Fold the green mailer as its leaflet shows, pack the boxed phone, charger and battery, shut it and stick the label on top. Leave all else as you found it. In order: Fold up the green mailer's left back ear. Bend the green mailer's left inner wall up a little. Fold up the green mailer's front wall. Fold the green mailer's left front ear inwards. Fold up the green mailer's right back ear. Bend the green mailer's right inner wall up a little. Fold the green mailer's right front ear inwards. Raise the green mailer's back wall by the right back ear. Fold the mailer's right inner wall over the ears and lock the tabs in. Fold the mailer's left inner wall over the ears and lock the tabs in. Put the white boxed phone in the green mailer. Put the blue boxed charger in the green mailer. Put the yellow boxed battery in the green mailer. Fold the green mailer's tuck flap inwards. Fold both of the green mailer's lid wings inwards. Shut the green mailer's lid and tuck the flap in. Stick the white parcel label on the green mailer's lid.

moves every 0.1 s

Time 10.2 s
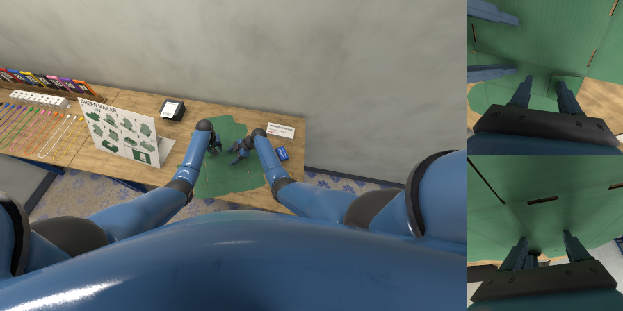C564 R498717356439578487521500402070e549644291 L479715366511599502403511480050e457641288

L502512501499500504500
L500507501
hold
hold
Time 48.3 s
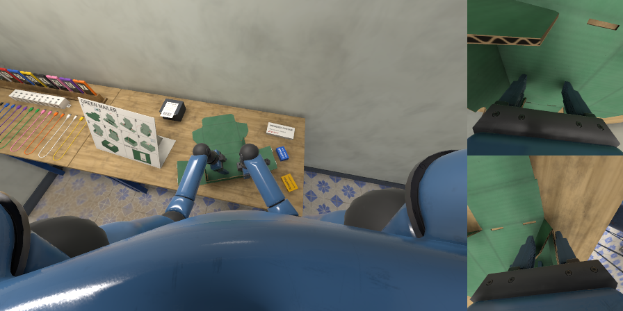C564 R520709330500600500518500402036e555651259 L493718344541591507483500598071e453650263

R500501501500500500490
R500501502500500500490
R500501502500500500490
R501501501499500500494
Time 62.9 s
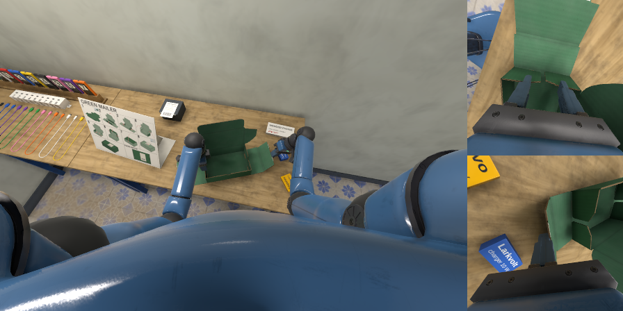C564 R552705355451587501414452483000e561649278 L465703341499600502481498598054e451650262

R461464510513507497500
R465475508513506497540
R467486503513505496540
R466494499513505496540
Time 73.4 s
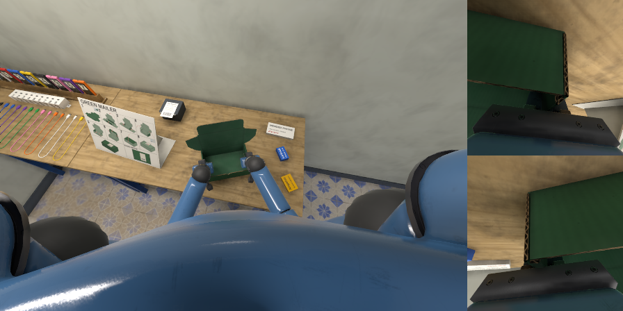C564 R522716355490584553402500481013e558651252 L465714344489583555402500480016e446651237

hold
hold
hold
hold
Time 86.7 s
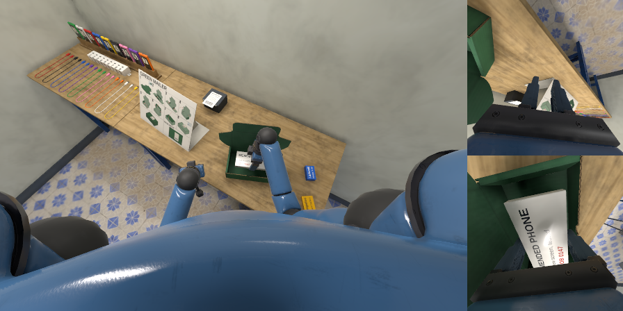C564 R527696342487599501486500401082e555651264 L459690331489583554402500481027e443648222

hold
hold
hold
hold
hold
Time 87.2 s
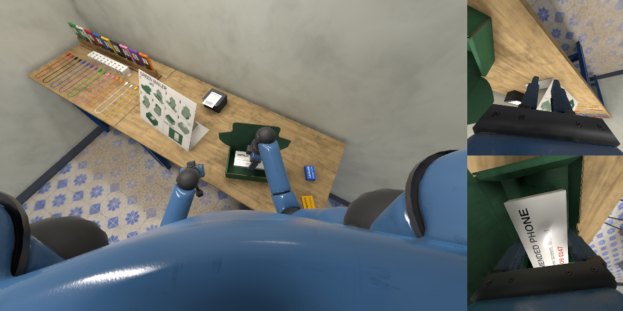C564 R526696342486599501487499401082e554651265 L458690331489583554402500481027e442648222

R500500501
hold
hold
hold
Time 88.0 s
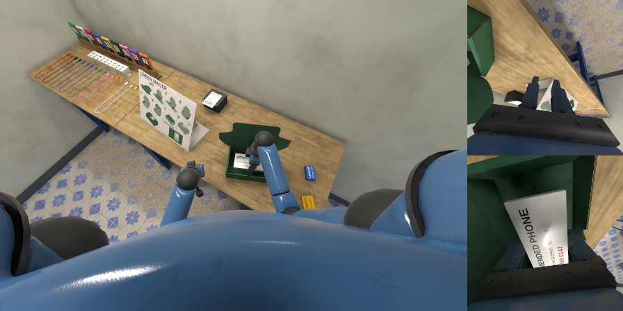C564 R526705342486599501487499401082e554651264 L458690331489583554402500481027e443648222

R500528500
R500527499
R500521499
R500514499
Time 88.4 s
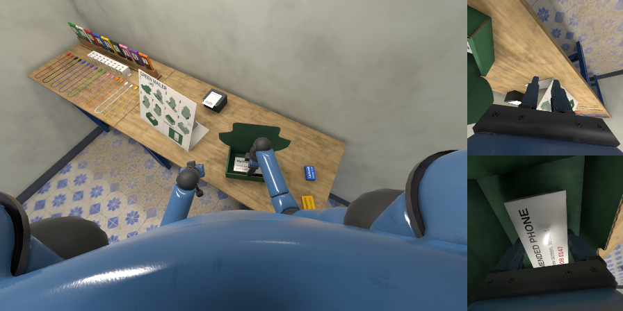C564 R526716342486599501487499401082e554651264 L458690331489583554402500481027e442648222

R500508500
R500505500501500500512
hold
hold
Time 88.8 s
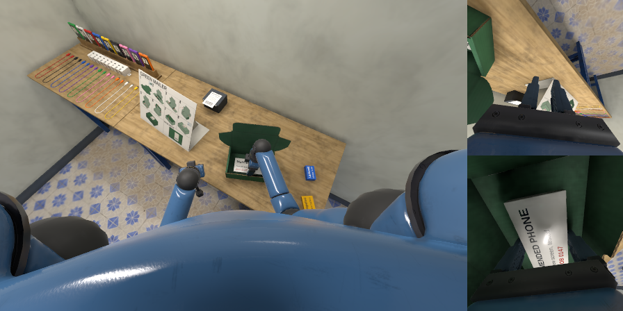C564 R526718342486599502487500401082e554651264 L458690331489583554402500481027e443648222

hold
hold
hold
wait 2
R500492500
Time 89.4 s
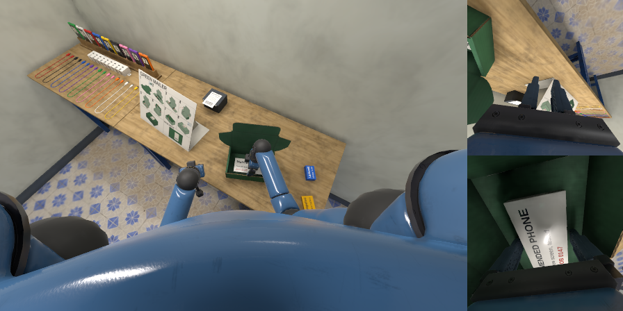C564 R526718342486599502487500401094e554651264 L458690331489583554402500481027e442648222

R500484500
R500473500
R500464500
R500460500
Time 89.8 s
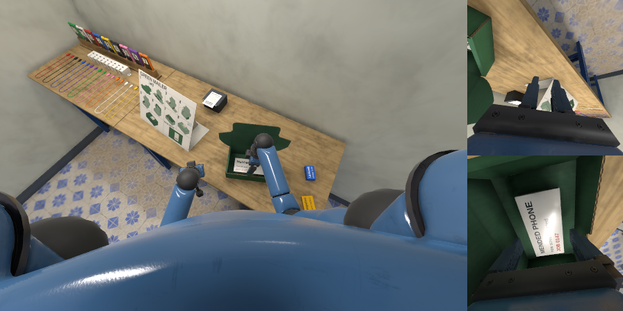C564 R526704342486599502487500401094e554651264 L458690331489583554402500481027e442648222

R503461497499502500500
R517468486498510499500
R534476476498518498468
R549485477498525498500
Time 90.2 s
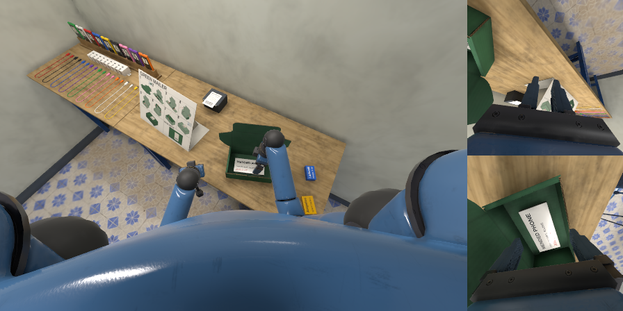C564 R537691335488599503468499405094e556651258 L459690331490583554402500481027e443648222

R558493484498529498500
R561499491497532498500
R562502495497534497500
R562504497496535497500
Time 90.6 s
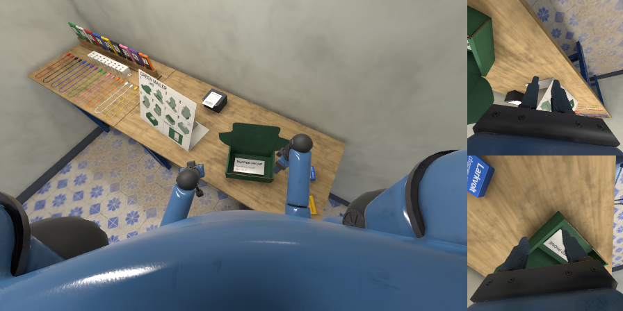C564 R563691332492600504427497431062e556651253 L458690331490583554402500481027e442648222

R562506498496535497500
R563508499497535496500
R563510499497534496500
R561513500497531497500
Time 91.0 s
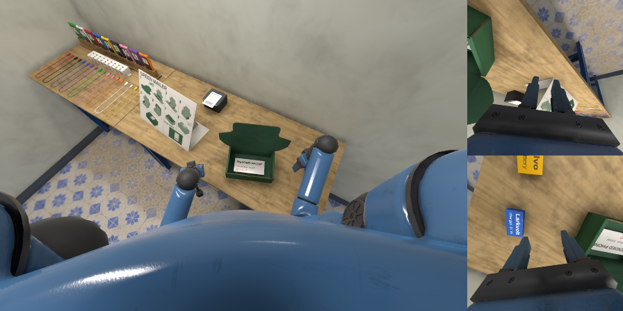C564 R590694331497600501403498476062e558651258 L458690331490583554402500481027e443648222

R558516501498527497500
R546519502499521498500
R530519501499514498500
R515512500499507498500
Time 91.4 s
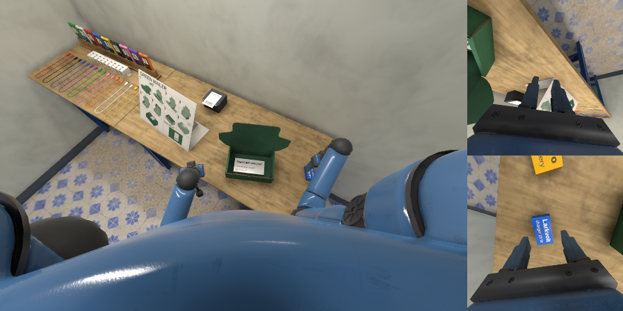C564 R607702332499600500400499504062e563651265 L458690331489583554402500481027e442648222

R505504500
hold
hold
R501514502500501500500
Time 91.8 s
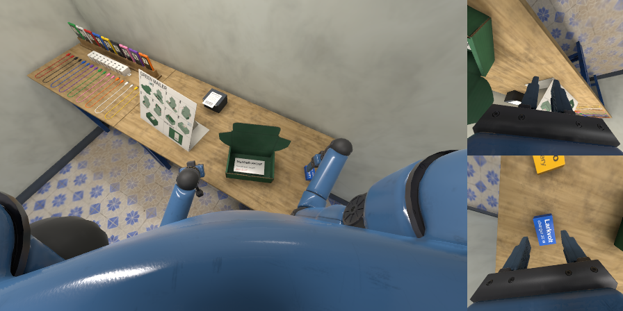C564 R608703332500600500400500505062e564651266 L458690331489583554402500481027e443648223

R503528503
R502532503500501500500
R501530501
R500521500
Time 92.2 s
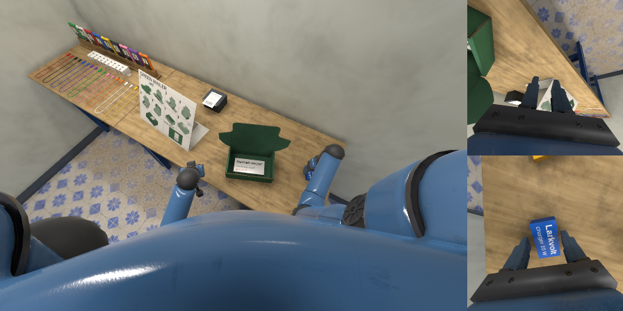C564 R608717333500600499400500506062e564650266 L458690331489583554402500481027e442648222

R500511500501500500495
R500504500
hold
R500500500500500500495
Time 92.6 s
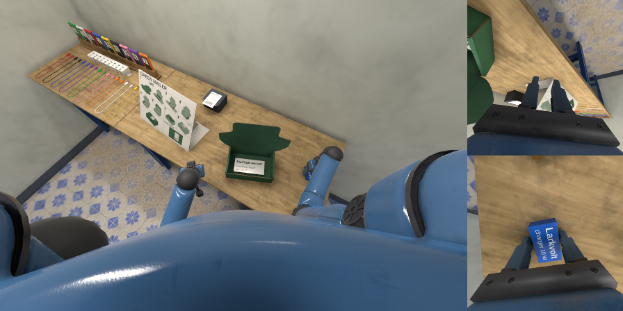C564 R608719333500600500400500506052e564650267 L458690331489583554402500481027e443648222

R500499500
R500499500500500500495
hold
R500500500500500500495
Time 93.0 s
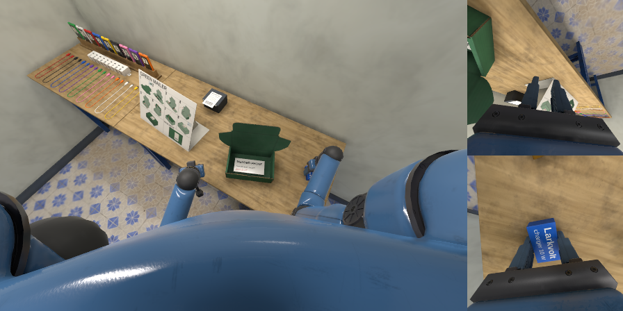C564 R608718333500600500400500506046e564650266 L458690331489583554402500481027e442648222

hold
R500500500500500500495
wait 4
R500497500
R500492500
R500485500
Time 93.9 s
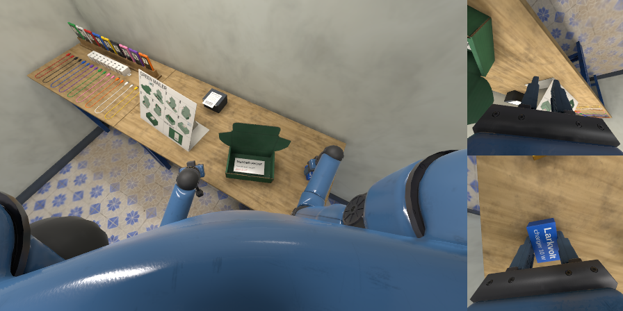C564 R608717333500600500400500506045e564650266 L458690331489583554402500481027e442648222

R498478500
R493469500
R485462501
R470462503
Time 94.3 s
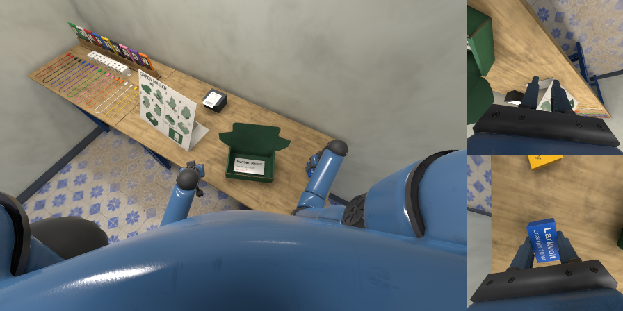C564 R605704333500600500400500506045e563651265 L458690331489583554402500481027e442648222

R457467505499501500500
R449476506500502500500
R445483506500502501500
R444489506500502501500
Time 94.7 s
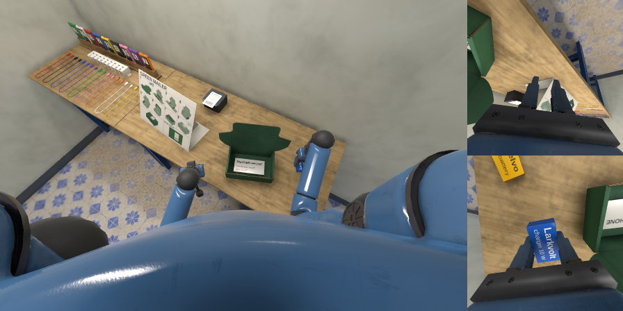C564 R584692336501600500400501508045e559651261 L458690331489583554402500481027e443648222

R443494507500502501500
R442498507500502501500
R441501507500502501500
R442505507500502501500
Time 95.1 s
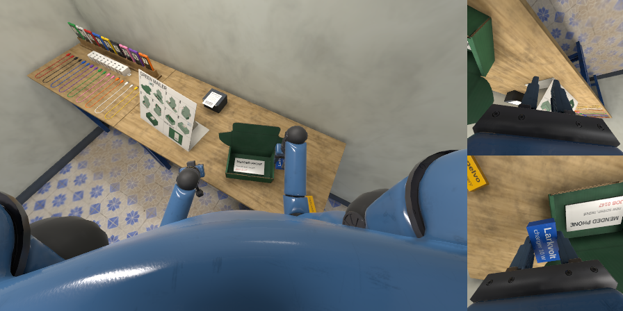C564 R559691339501600500401501511045e557651261 L458690331489583554402500481027e442648222

R445508506
R455512505500501501500
R469514504
R484510502
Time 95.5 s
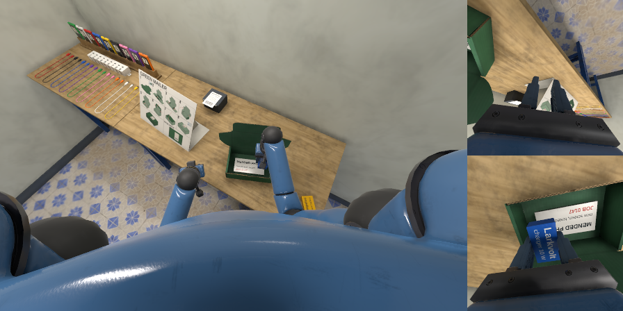C564 R539695341501600500401501513045e555651264 L459690331489583554402500481027e443648222

hold
hold
hold
R499508500
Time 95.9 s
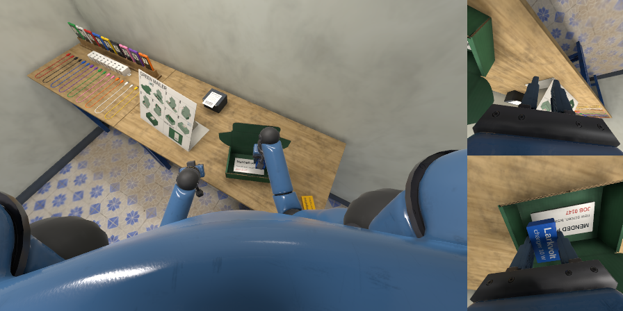C564 R538696341500600500401500513045e555651264 L458690331489583554402500481027e442648222

R498517501
R499520500
R500520500
R500519500
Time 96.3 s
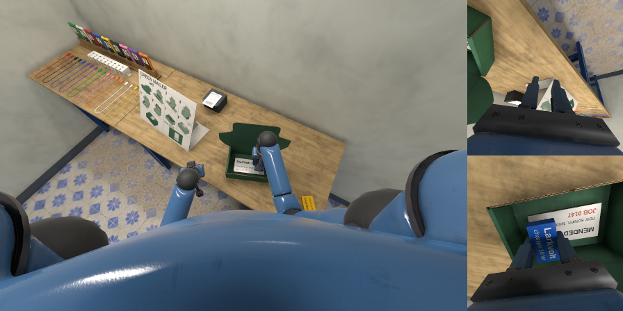C564 R538705341500600500401500513045e555651263 L458690331489583554402500481027e443648222

R500518500
R500516499
R500513499
R500508500
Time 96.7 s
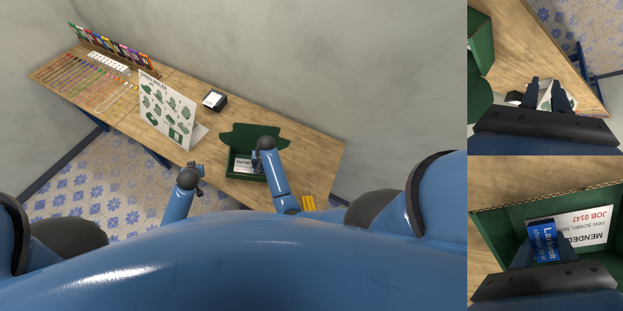C564 R538712341500600500401500513045e555651263 L458690331489583554402500481027e442648222

R500505501500500500514
hold
hold
hold
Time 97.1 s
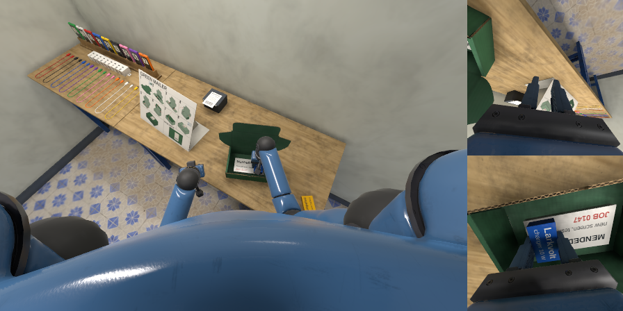C564 R538713341500600500401500513049e555651264 L458690331489583555402500481027e443648223

hold
hold
hold
hold
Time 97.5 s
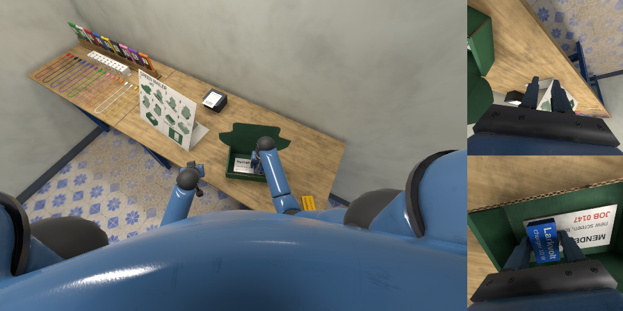C564 R538714341500600500401500513059e555651263 L458690331489583554402500481027e442648222

hold
R500492500
R500484500
R500477500
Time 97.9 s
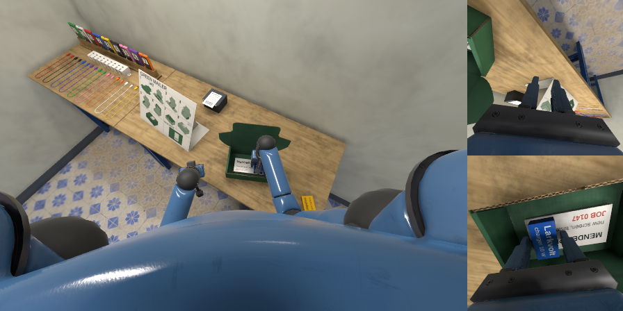C564 R538710341500600500401500513059e555651263 L458690331489583554402500481027e442648222

R500473499
R500470500
R504471499500499500500
R524477497500494500500
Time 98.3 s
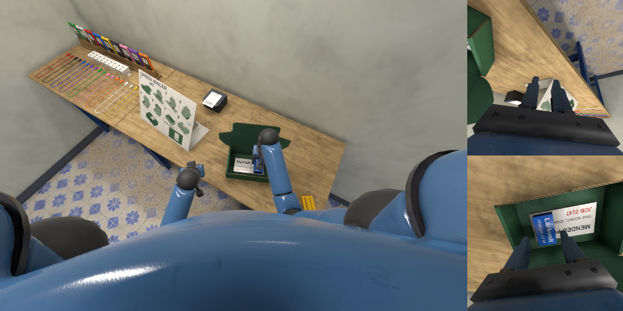C564 R538697341500600500401500512059e555651264 L458690331489583554402500481027e443648222

R545486493499487500513
R555495491500482500500
R557504490500480500500
R556513490500480499500
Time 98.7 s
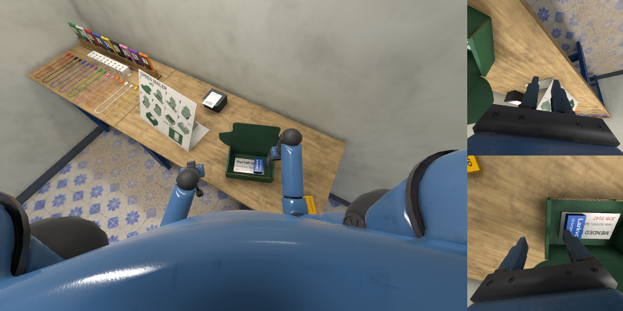C564 R560694337499600500401499488072e557651259 L458690331490583554402500481027e442648222

R552519491500481499500
R538523493500486499500
R524523495500491499500
R512515497500495499500
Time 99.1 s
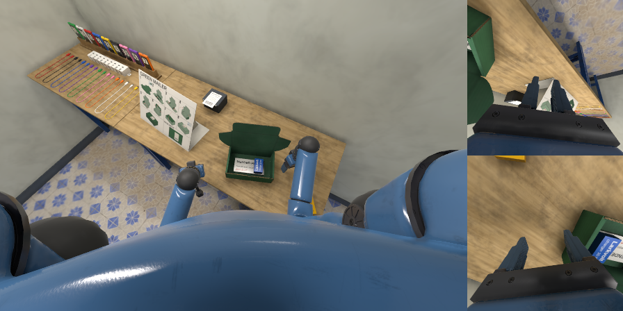C564 R577704334499600500406499466072e557651257 L458690331490583554402500481027e442648222

R504505499
hold
hold
B499500499
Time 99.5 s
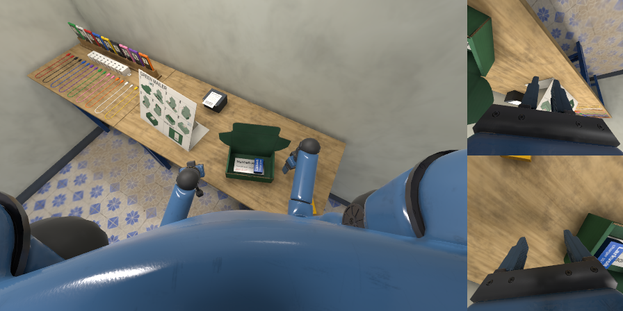C564 R578705334500600500406500465072e557651257 L458690331489583554402500481027e443648222

B496502490
B489505474
B481508457
B474510445
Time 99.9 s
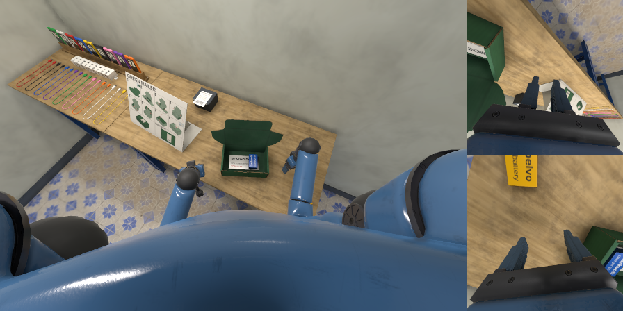C564 R578705333500600499406500465072e557651258 L458690330490583554402500481027e443648221

B472512439
B472512438
B475511444
B480509455
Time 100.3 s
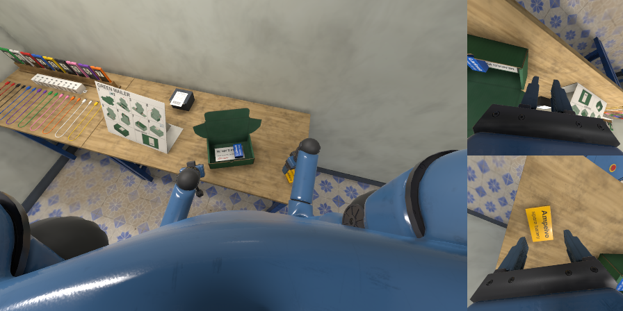C564 R578705335500600500406500465072e557652261 L458690332489583555402500481027e443648224

B488506470
B496502487
hold
hold
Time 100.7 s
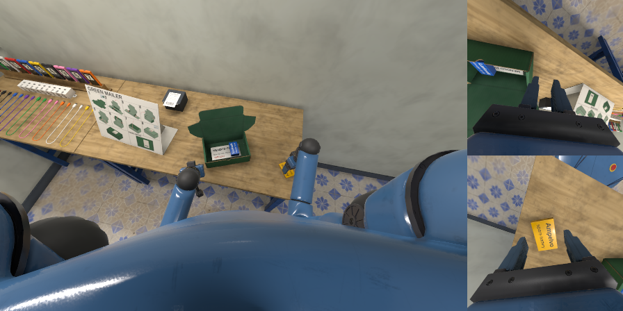C564 R579705334500600500406500465072e557651257 L459690331489583554402500481027e443648222

hold
hold
hold
hold
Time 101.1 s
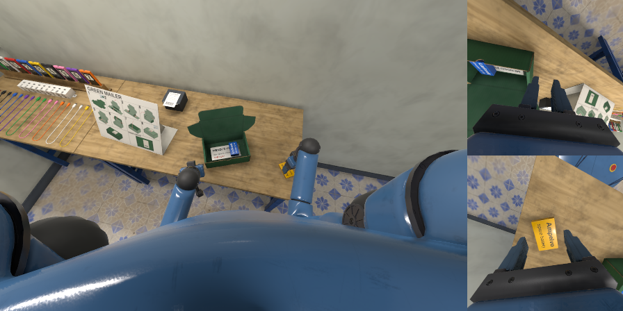C564 R578705334500600500406500465072e557652258 L458690331489583555402500481027e443648223

hold
hold
hold
R498516508
